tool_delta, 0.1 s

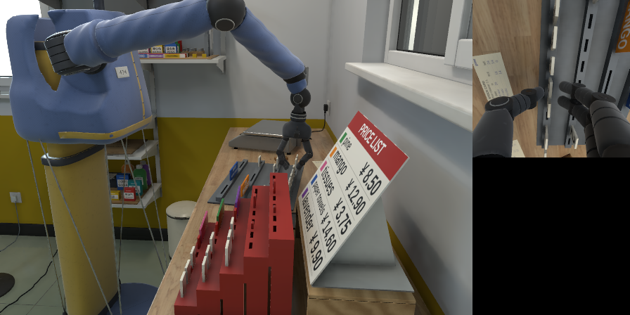R 221 493 1470, -7 100 1, -97 -7 22, 25, tips 0 -24 177, 15 23 178, -15 23 178. Base. Camera 586, 0 30 95, 100 1 0

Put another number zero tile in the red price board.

R500499513500500500491t500504500i500496501m500495500
